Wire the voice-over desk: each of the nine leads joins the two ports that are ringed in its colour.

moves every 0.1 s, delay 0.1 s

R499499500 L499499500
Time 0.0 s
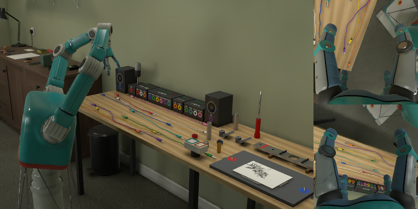C518 R434616770500600500473500596126t500427623i572500623m500572623r428500623e425599707 L410632846500600499527499404126t500573623i573500623m500427623r427500623e353614873

R499496500 L499497499
R498491499e498493500 L498491499e496490497
R497484499500500499500e497485498 L498484500500500499500e494482497
R496478499e495479499 L497478499e496478498
R498475500e493478502 L498475499e499478498
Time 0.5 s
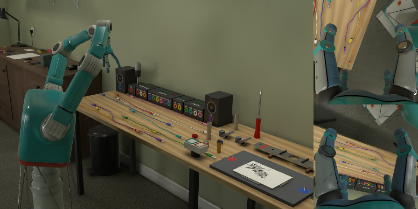C518 R433609769501600501473500596126t500427623i572500623m500572623r428500623e423593707 L409624846500600499527499404126t500573623i573500623m500427623r427500623e352607872

R500473500e489477504 L499472500e501478498
R500473500e489477503 L500473500e501478498
R499476500e494478501 L499476500e500478499
R499477500e495478501 L499477500e499478499
R500478500e496479500 L500478500e499478499
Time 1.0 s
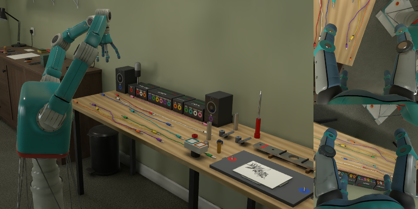C518 R433595769501600500473500596126t500427623i572500623m500572623r428500623e418580709 L409611846500600499527499404126t500573623i573500623m500427623r427500623e352595871

R499477500e495479501 L500477499e500478499
R500477500e494479501 L500477499e500478499
R500477499e495479501 L500478500e500479499
R500479500e498480500 L500479500e500480499
R500479500e497480501 L500479500e500479499
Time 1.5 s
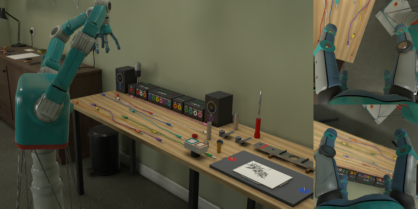C518 R433584769501600500473500596126t500427623i572500623m500572623r428500623e416569709 L409599846500600499527499404126t500573623i573500623m500427623r427500623e352583870

R500480500e499481501 L500480500e500480499
R500484500e504482497 L500484500e499482501
R501491500e504487497 L500491500500500501500e499487501
R501497500500500501500 L500497500
hold
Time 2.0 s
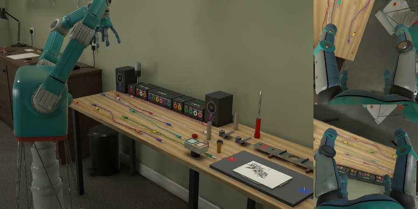C518 R434579769500600500473500596126t500427623i572500623m500572623r428500623e416561709 L410594846499600499527500404126t500573623i573500623m500427623r427500623e352575870

hold
hold
hold
B500500503
B500500511
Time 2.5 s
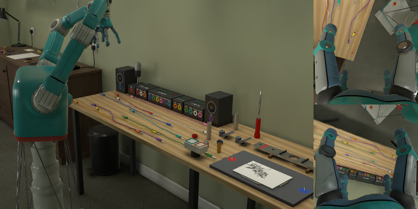C518 R434579770500600500472500596126t500427623i572500623m500572623r428500623e416562709 L410594846499600499528499404126t500573623i573500623m500427623r427500623e352575870

L499499500 B500500525
B500501540
R497498501 L497498500 B500502551
L499499501 B500503560
B500505568
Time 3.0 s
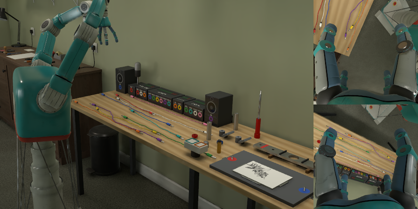C518 R428579782500600500456500590126t500427623i572500623m500572623r428500623e421562718 L391594854499600499544499410126t500573623i573500623m500427623r427500623e333575868

B500506572
L499498499 B500509572
B500511571
R500499501 B500513566
B500515558
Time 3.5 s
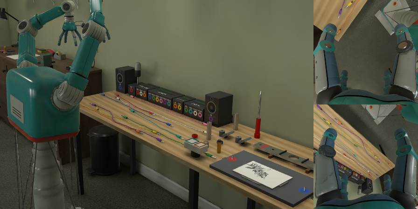C518 R416579800500600500434500575126t500427623i572500623m500572623r428500623e426562737 L361594858500600499567499425126t500573623i573500623m500427623r427500623e301575856

L500499500 B499517548
B498519538
B498521530
B499522520
L500498500 B502523510
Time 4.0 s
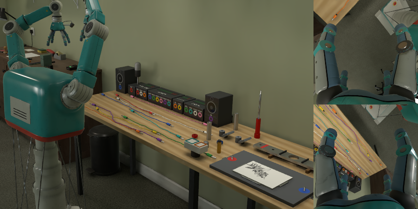C518 R410579806500600500426500568126t500427623i572500623m500572623r428500623e427562745 L350594858500600499574499432126t500573623i573500623m500427623r427500623e288575848

R500498498 B511523504
B523524495
R502500503 L502501503 B535523481
B545521478
B554520477
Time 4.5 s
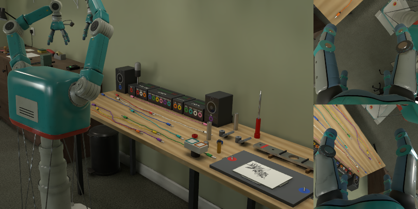C518 R417579818500600500423500564126t500427623i572500623m500572623r428500623e436562758 L354594868500600499577500436126t500573623i573500623m500427623r427500623e292575855

B561519477
B565518477
B568517477
B568516476
B566515476
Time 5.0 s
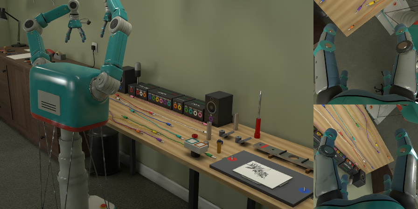C518 R441579846500600500423500564126t500427623i572500623m500572623r428500623e457562784 L378594897500600499577499436126t500573623i573500623m500427623r427500623e314575881

B561514476
B554513476
B546512476
R498498497 B536512476
L499498498 B524512476
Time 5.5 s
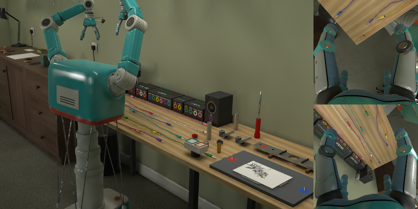C518 R456579865500600500423500564126t500427623i572500623m500572623r428500623e474562803 L393594915500600499577499436126t500573623i573500623m500427623r427500623e331575901

hold
B504511484
L498498497 B502510509
B501509520
hold
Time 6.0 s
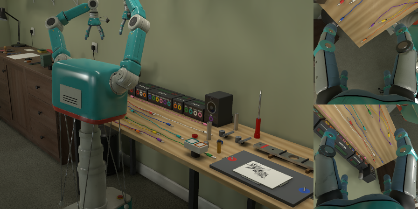C518 R458579865500600500424500565126t500427623i572500623m500572623r428500623e476562804 L396594916500600499576499435126t500573623i573500623m500427623r427500623e334575904

hold
hold
hold
hold
hold
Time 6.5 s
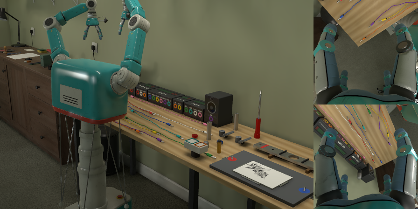C518 R457579865500600500424500565126t500427623i572500623m500572623r428500623e476562805 L394594916500600499576499435126t500573623i573500623m500427623r427500623e333575903

R504503496501503500500t500504500i496500500m500496500r504500500 L509501494497499495500t500496500i496500500m500504500r504500500 B500500500
R508508494502506500500t500512500i488500500m500488500r512500500 L520503489493497490500t500488500i488500500m500512500r512500500
R511510491502507499500 L534503479486493483500t500488500i488500500m500512500r512500500
R512510493502508499500t500510499i489500499m500489499r511500499 L546502472479489478500t500490500i489500500m500511500r511500500
R511510494502508500500t500507499i490500499m500490499r510500499 L548497470475487477500t500493500i489500500m500511500r511500500e500505504
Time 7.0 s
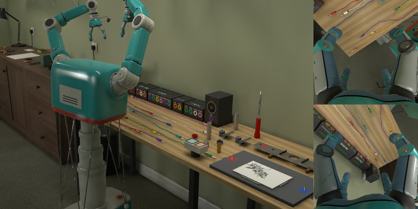C518 R461583862501600503431498572108t500439623i560500623m500560623r440500623e484560799 L409596907524595481579470447107t500560623i560500623m500440623r440500623e333577905

R511510492502507500500t500506500i489500500m500489500r511500500 L544491471473486479500t500495500i489500500m500511500r511500500e499504503
R513511490502508499500t500505500i488500500m500488500r512500500 L540484473472485481500t500495500i489500500m500511500r511500500
R515514490502510499500t500506500i487500500m500487500r513500500 L537480477470484483500t500495500i489500500m500511500r511500500
R517516490503512500500t500507500i488500500m500488500r512500500e517498479 L533476482469484486500t500493500i489500500m500511500r511500500
R519517488503513499500t500508500i488500500m500488500r512500500 L530474487469484488500t500492500i489500500m500511500r511500500
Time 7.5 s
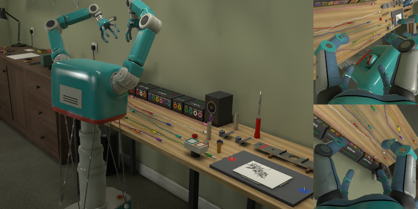C518 R469591858503600507444495583082t500449623i544500623m500544623r456500623e494559790 L432587894561562451570428497084t500552624i545500624m500455624r455500624e333580907

R518517486503513499500t500509500i488500500m500488500r512500500 L526473492469484490500t500491500i488500500m500512500r512500500
R518518487503512499500t500509500i488500500m500488500r512500500e521504481 L523472497468484491500t500491500i488500500m500512500r512500500
R519518488503512499500t500510500i488500500m500488500r512500500e523507484 L521474503467484493500t500491500i487500500m500513500r513500500
R519518489503513499500t500512500i488500500m500488500r512500500 L519475509467484494500t500488500i487500500m500513500r513500500
R518517488504513499500t500512500i493500500m500493500r505500500 L517477514467484495500t500488500i489500500m500511500r511500500
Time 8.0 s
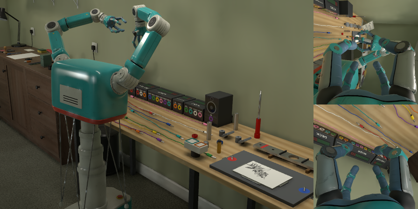C518 R481603851507599513468490594048t500465623i526500623m500526623r474500623e504561779 L446570895585515450548440564049t500536624i527500624m500473624r473500624e333583909

R518517488503512499500t500512500i495500500m500495500r505500500 L514478518468485496500t500487499i494500499m500506499r506500499
R518518487503512499500t500512500i496500500m500496500r504500500 L512482521467485497500t500487499i496500499m500504499r504500499e498503501
R519518488503513499500t500504499i491500497m500491497r509500497 L511486525467485498500t500488496i483500493m500517493r518500493
R518518488503513499500t500517491i471500484m500471484r530500484 L509490529467485499500t500498500i499500500m500501500r501500500
R518518488503513499500t500503499i496500498m500496498r505500498 L507495531467485499500t500495498i492500497m500508497r508500497
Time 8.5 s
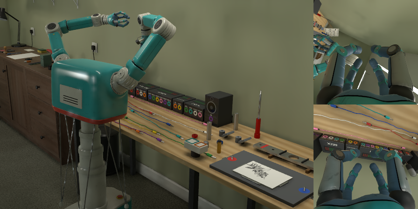C518 R490612846512598516489485598023t500478621i515500620m500515620r485500620e511563770 L452562907595488473526486596021t500521621i514500620m500486620r486500620e333585911

R518518488503513499500t500515493i483500490m500483490r517500490 L505500533467485500500t500482492i479500487m500521487r521500487
R518518488504512499500t500494505i514500507m500513507r486500507e507504483 L503505535467485500500t500499500i499500500m500501500r501500500
R518517488504512499500t500500501i501500501m500500501r499500501e506504483 L500510535467485500500t500504503i509500504m500491504r491500504
R518517488503513499500t500492505i513500506m500513506r487500506 L498515536467484501500
R518518488503513499500 L497520535467484502500r490500504
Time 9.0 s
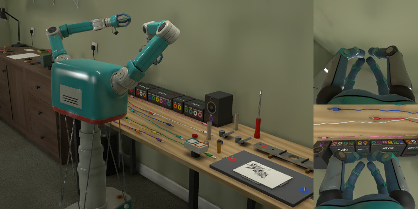C518 R501622840518597519512479597017t500483621i513500620m500513620r487500620e516566761 L454567928598483511498546589022t500520622i516500622m500484622r484500622e332593915

R519518488503513499500i508500503m500508503r492500503 L495524534468484502500
R519518488503512499500 L491529531468483502500
R518518488503512499500 L488534530468482503500r499500500
R518517488503513499500 L486538527469482504500
R518518488503513499500e505507488 L484541522469482505500
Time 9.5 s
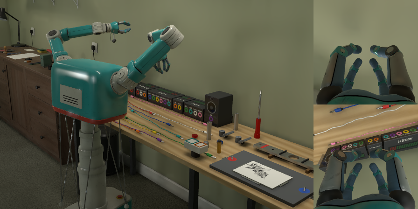C518 R512633833524595520534473590028t500479623i520500623m500520623r480500623e520571754 L449585946589506545474587541028t500521623i520500623m500480623r480500623e331598917

R518518488504513499500e505507489 L480545518470481505500
R518517488504513499500e506508489 L477547514471480506500
R518518488503512499500e508511491 L474549509471479508500
R519518489503512499500e511516491 L470550505471479509500
R519518489503513499500e511516491 L467549499473478510500
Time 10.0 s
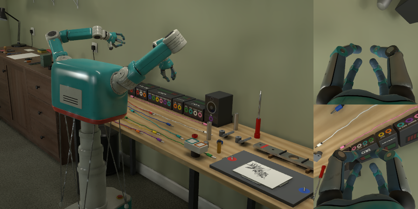C518 R522643827530593520554466577028t500479623i520500623m500520623r480500623e524577748 L436613953565546560460588476028t500521623i520500623m500480623r479500623e330599916

R518517488503513499500e508513491 L463549493474478512500
R518518488503513499500e506510492 L460546487475478513500
R518518488504513499500 L458543483476477514500
R518518489504512499500e508516491 L456538480478477516500
R519518489503512499500e509517493 L453533476480478518500
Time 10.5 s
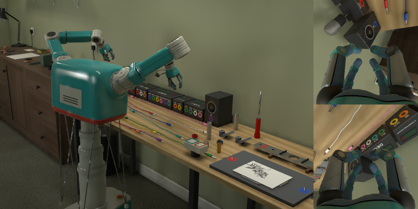C518 R533654821536592518570461559028t500479623i520500623m500520623r480500623e528584744 L413639946525584549464555424028t500521623i520500623m500480623r479500623e328599916

R519518489503513499500 L451527472482479519500
R518517489503513499500 L452521471483480520500
R518517488503512499500e506515493 L462514477487485517500
R519518488503512499500e506516492 L477508485492491511500
R519518488504513499500 L498508493497495504500
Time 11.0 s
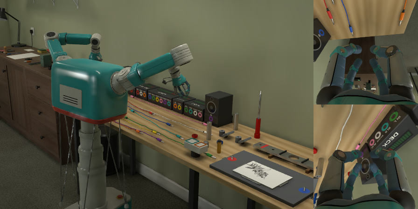C518 R543664815541590514582457539028t500479623i520500623m500520623r480500623e532592740 L391651932486596525479522405028t500521623i520500623m500480623r479500623e327600916

R518517489504513499500 L516512500501498499500
R518518490503512499500 L533519506504499495500e526502512
R519518489503513499500e505513497 L543525508505498493500e534504514
R519518489503513499500 L548527508506498492500
R518518488503512499500 L549528508506499491500
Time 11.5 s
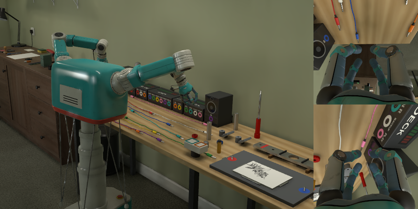C518 R554675809545589509588454515028t500479623i520500623m500520623r480500623e534598738 L409662935492595531485529406028t500521623i520500623m500480623r479500623e342602922

R517517489503512499500 L549529508506499491500
R517516490503512499500 L549529508506498492500
R517516490503511499500 L549528508506498492500
R515515491503511499500 L548528508506499491500
R512513492503510499500 L546527508506499492500e538518501
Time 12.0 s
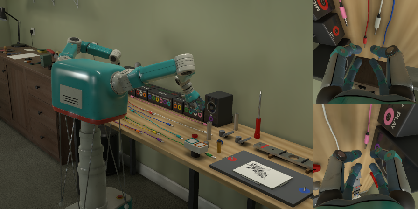C518 R564685804548588504588453491028t500479623i520500623m500520623r480500623e535602738 L439680941506591542494542409028t500521623i520500623m500480623r479500623e365613927

R510511494502508499500 L542526507506498493500
R507508495501505499500 L532521505504499494500
R503505497501504500500 L519516503503500496500
R500501499 L509507501502500497500
R500500499
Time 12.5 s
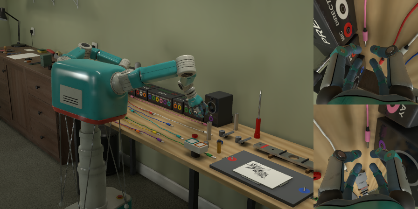C518 R567689802548588502586453483028t500479623i520500623m500520623r480500623e536604740 L452689943512587547499548412028t500521623i520500623m500480623r479500623e378620926

R500499499
hold
hold
hold
R499498499
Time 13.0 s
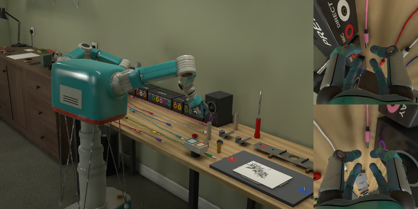C518 R567689802548588502586453483028t500479623i520500623m500520623r480500623e536604740 L452689943512587547499548412028t500521623i520500623m500480623r479500623e377620926

R499497499 L499497499
hold
hold
hold
R504506505506497502500 L502507505496502495500
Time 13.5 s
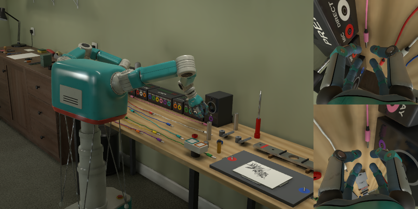C518 R567689802548588502586453483028t500479623i520500623m500520623r480500623e536604739 L452689943512587547499548412028t500521623i520500623m500480623r479500623e377620926

R508515511511494505500 L505516510493505489500
R511520513513492506500 L506522512493506487500
R511522513513492505500 L507523512493505487500
R508522508509495503500 L505521507495503492500
R503518503503498502500 L503517503498501498500e503510499
